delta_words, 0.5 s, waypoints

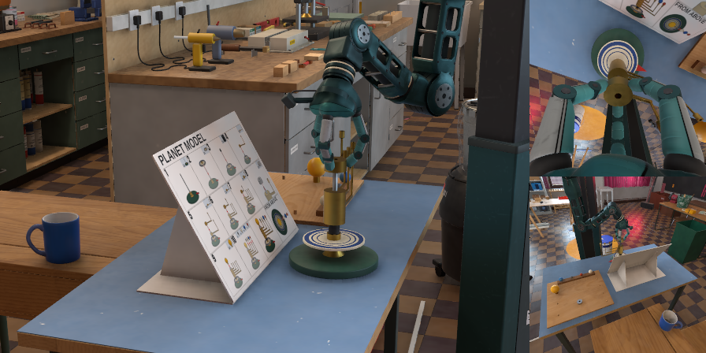R 137 431 1665, 1 100 0, 43 -1 90, 36, tips 0 -26 152, 23 13 152, -23 13 152. Base. Camera 647, 0 27 96, 100 0 0

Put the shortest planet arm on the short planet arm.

R right 1 down 21 tipaway 0 close 15t500512495i485491493m513492494 B500500500
